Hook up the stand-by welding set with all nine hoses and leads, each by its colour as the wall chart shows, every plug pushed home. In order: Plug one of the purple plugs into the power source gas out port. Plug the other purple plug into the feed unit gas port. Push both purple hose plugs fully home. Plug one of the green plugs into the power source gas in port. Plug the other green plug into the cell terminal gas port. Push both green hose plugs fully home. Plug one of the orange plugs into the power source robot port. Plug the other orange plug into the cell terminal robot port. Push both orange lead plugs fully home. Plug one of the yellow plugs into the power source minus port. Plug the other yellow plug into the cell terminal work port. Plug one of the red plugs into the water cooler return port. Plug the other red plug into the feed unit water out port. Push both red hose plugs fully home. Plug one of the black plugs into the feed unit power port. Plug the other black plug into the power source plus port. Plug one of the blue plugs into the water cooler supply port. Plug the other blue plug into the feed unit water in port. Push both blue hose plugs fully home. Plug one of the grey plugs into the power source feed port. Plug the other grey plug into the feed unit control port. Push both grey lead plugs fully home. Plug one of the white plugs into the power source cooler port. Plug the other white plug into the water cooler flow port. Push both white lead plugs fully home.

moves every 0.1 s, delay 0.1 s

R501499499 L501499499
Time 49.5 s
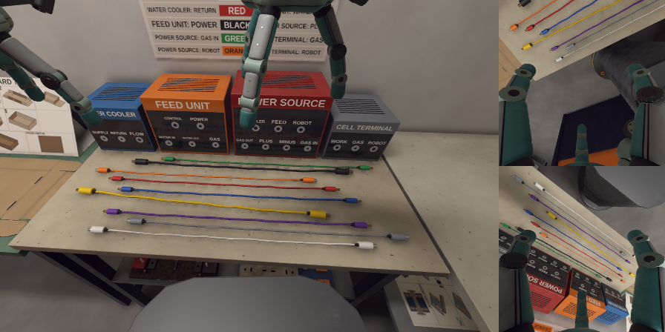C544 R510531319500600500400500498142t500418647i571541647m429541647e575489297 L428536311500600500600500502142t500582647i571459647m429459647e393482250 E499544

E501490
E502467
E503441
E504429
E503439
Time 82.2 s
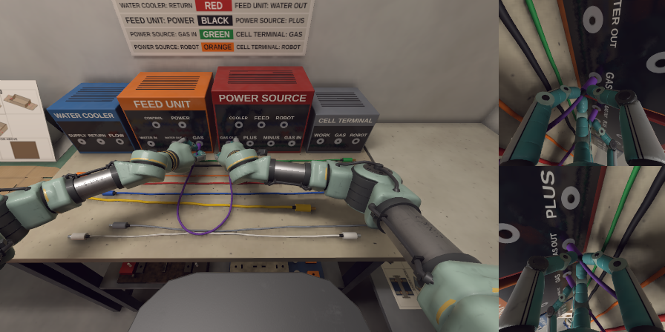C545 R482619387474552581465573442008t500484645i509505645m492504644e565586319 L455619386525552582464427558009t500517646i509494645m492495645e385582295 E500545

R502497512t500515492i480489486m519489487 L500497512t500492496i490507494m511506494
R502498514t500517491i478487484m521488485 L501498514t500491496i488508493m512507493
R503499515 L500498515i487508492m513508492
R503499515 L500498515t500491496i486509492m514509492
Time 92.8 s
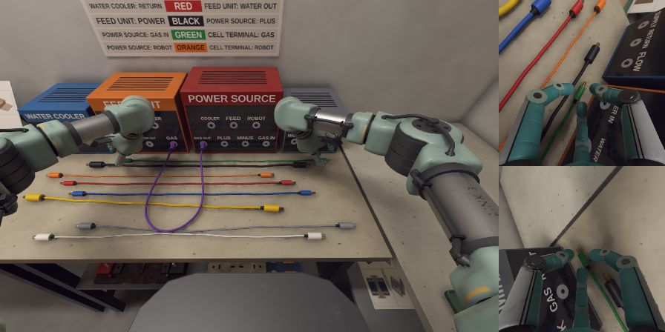C545 R563617381561577519427564477028t500478647i519511647m481511647e579560322 L392617381439576520427436524027t500521647i519489647m481489646e394560308 E500545

R507520520500497500500t500504498i496497498m505498498 L493520520500504500500t500497499i497502499m503502499
R507523518500497500500t500499500i501500500m499501500 L494523518t500495498i494504497m507504497
R505523514t500499500m499500500 L496523513501503500500t500501500i500500501m501500500
R503519507i501501501 L498519507t500502501i502499501m499499501
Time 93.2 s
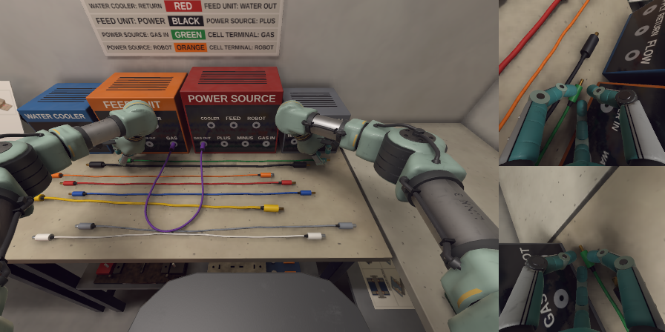C545 R565623387561577520428564475021t500481646i516509646m484509646e576566322 L390623387439576521428436526016t500517645i514492645m486492645e397564309 E500545

R502514502 L499514503
Rm500500501
Rt500503500i497499500m503499500 Lt500496500i497501501m502501501
R500502499t500509500i496498500m508496500 L500503499t500495500m503502501
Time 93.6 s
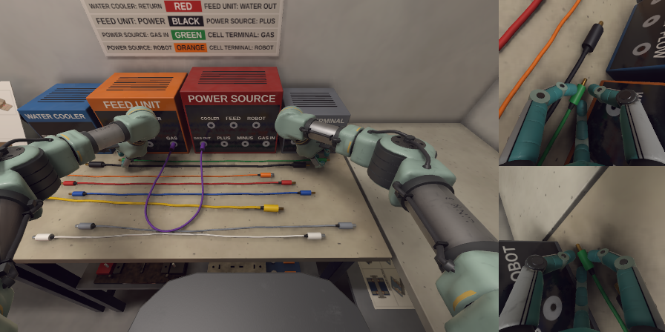C545 R565628389561577521428564475023t500480646i517509646m483509646e573570322 L390627389439576523429435527021t500519647i517493646m484490646e399567311 E500545

R500502499t500504500m504498500 L500503499t500495500i496500501m504502500
R500502499t500504500i501501500m499501500 Lt500495500i500497500m500500499
Ri497500499m502500499 L499503498t500498499i496499499m504501498
Rt500504498i493498497m507498497 Lt500496498i492501497m508504497
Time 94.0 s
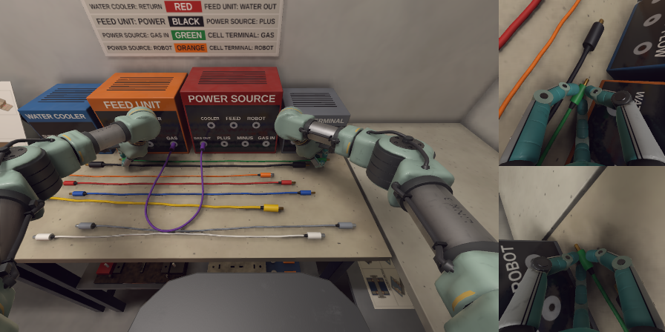C545 R565628390561576521428564475015t500486646i515507646m486507646e573570323 L390628389439576523429435527014t500513647i515495646m485492647e400568311 E500545

Rt500507496i489496495m511495495 Lt500494496i488503495m513506494
Rt500507496i489496495m512495495 Lt500493497i487503495m513506494
Ri489496495
R500497498501500499500 L500498498501500501500
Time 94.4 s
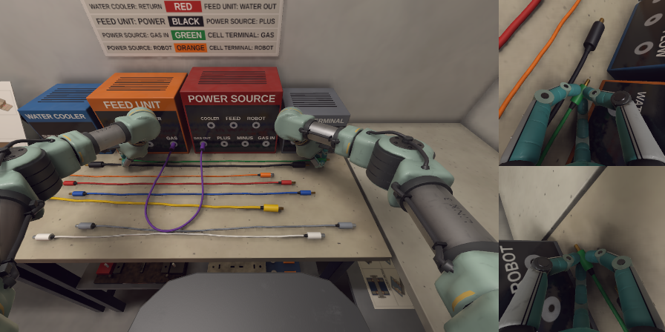C545 R565628390561576521428565475011t500488645i514506646m487505646e573570323 L390628389439576523429435527010t500510645i513497645m486494646e400568311 E500545

R499494498501500498500t500505498 L501495498501500503500
R499491498502500496500 L501492498502500504500
R498488497502500494500i488496495 L502489498502500506500m512505494
R498486497502500493500t500502499m511496494 L503486497503500506500
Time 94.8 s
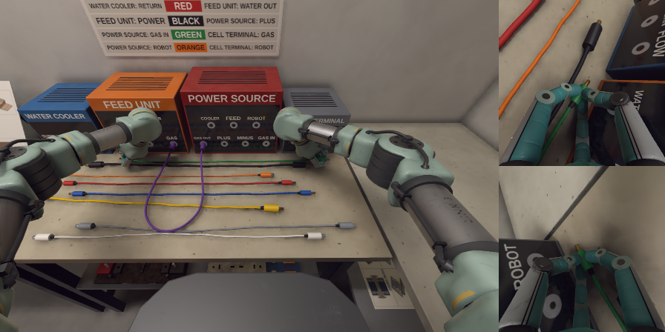C545 R565627389563574522430567475010t500491644i514506646m488505646e573570322 L390627388437574524431432526005t500507644i512497645m488496645e400567310 E500545

R498485496502500494500 L503485497503500506500t500498499m511504495
R499488497502500496500i488496494 L503488497502500505500
Rm511497495
Li489503495
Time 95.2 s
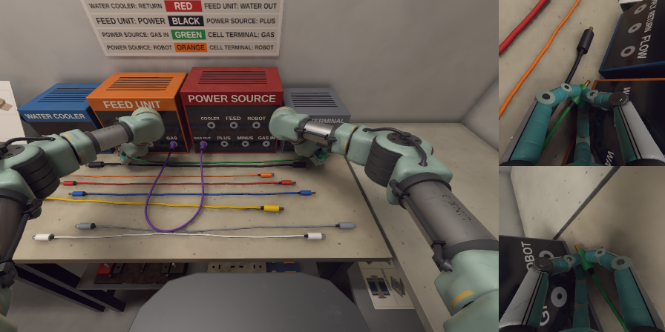C545 R564623389567570524434571477010t500490644i514506646m488505646e572568323 L391623388433570525435428524004t500506643i512497646m489496645e400567311 E500545

hold
Ri487496494
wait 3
Rm512498494
R501499497t500502500 L501498497
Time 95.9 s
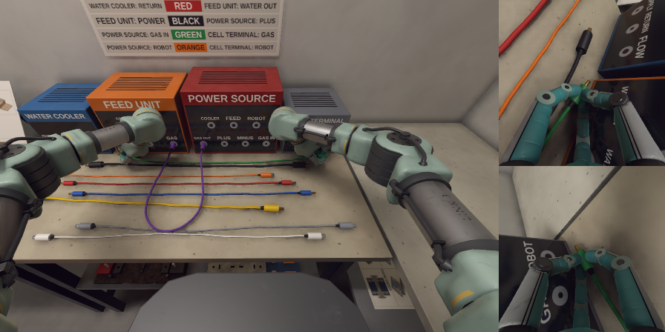C545 R564623389567570524434572477010t500490644i514506646m488505646e572568323 L391623388432569525435428524004t500506643i512497646m489496645e400567311 E500545

Ri487497494
hold
Rt500501499
hold
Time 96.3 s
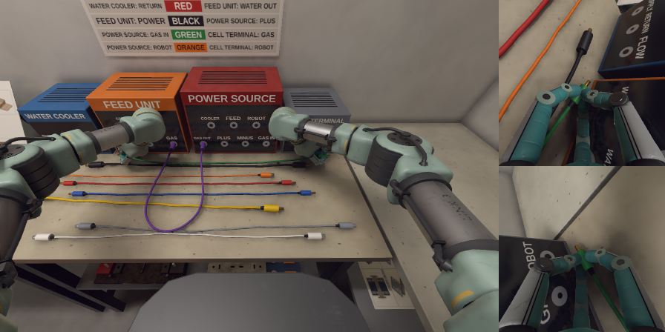C545 R564623389567570524434572477010t500490645i514506646m488506646e572568323 L391623388432569525435428524004t500506643i512497646m489496645e400567310 E500545

hold
L501503498
L501508498
L501512498m511502495
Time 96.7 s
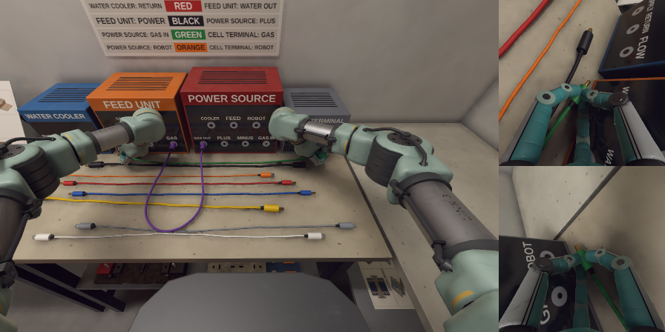C545 R564623388567570524434572477010t500490644i514506646m488506646e572568323 L391624388432569525435428524004t500506643i512497646m489497645e400567310 E500545

L501513499i491502496m508502497
Rt500501500 Lt500499500i497501499m503501499
Ri486497493 Lt500501500i501500500m499500500
L501501498t500502500i502498500m498498500
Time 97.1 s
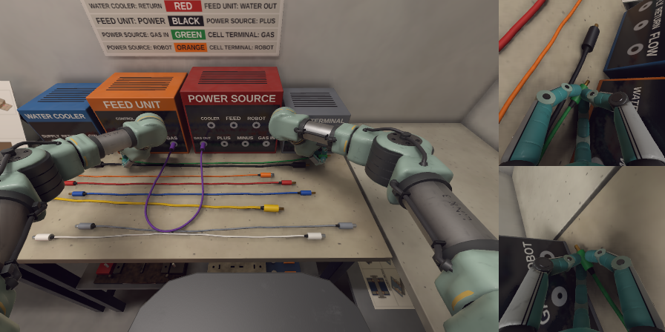C545 R565623388567570524434572477010t500490645i514506646m488506645e572568323 L391627388432569525435428524005t500507644i512498646m488497645e400569311 E500545

Lt500504500i503497500m497497500
Rm512497494 Lt500505500i504496500m497497500
Lt500512502i508492501m493493501
Ri486498493 Lt500512502i508489502m492491501
